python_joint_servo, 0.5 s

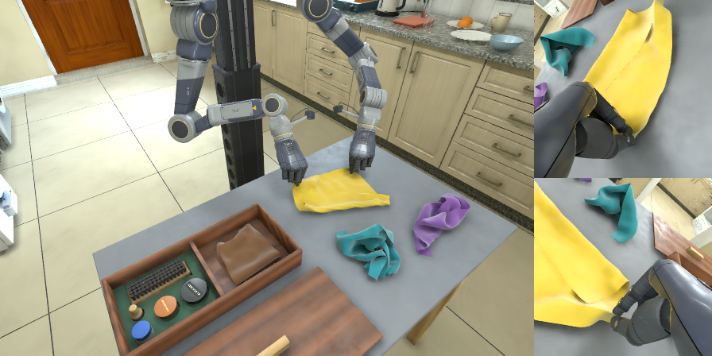R joints 67 16 -110 109 -18 -80 57, 415 -92 53, 5 -1 -100, 98 -18 5, 0, tips 14 34 124, 17 47 124, 7 45 63, -10 43 56, -22 42 51. L joints 67 46 -105 95 56 -49 -21, 433 133 15, -2 1 -100, -61 79 2, 0, tips 14 -40 125, 17 -51 125, 6 -44 73, -10 -41 65, -21 -39 59. Torso joints 635. Base. Camera 954 -519 654, -65 39 -65, 53 84 -3
right.servo_j([1.172, 0.284, -1.923, 1.902, -0.308, -1.399, 0.988])
right.gripper.move(0.000)
right.move_thumb(0.014, 0.034, 0.124)
right.move_index(0.017, 0.047, 0.124)
right.move_middle(0.007, 0.045, 0.063)
right.move_ring(-0.010, 0.043, 0.056)
right.move_little(-0.022, 0.042, 0.051)
left.servo_j([1.175, 0.795, -1.833, 1.655, 0.983, -0.851, -0.361])
left.gripper.move(0.000)
left.move_thumb(0.014, -0.040, 0.125)
left.move_index(0.017, -0.051, 0.125)
left.move_middle(0.006, -0.044, 0.073)
left.move_ring(-0.010, -0.041, 0.065)
left.move_little(-0.021, -0.039, 0.059)
torso.move(0.635)
base.move(0.000, 0.000, 0.000)

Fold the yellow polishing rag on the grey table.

right.servo_j([1.170, 0.282, -1.918, 1.901, -0.308, -1.400, 0.985])
right.move_thumb(0.017, 0.052, 0.118)
right.move_index(0.020, 0.030, 0.116)
right.move_little(-0.021, 0.041, 0.051)
left.servo_j([1.175, 0.792, -1.837, 1.646, 0.983, -0.847, -0.366])
left.move_thumb(0.017, -0.064, 0.115)
left.move_index(0.021, -0.029, 0.115)
left.move_middle(0.007, -0.044, 0.067)
left.move_ring(-0.010, -0.041, 0.059)
left.move_little(-0.021, -0.040, 0.054)
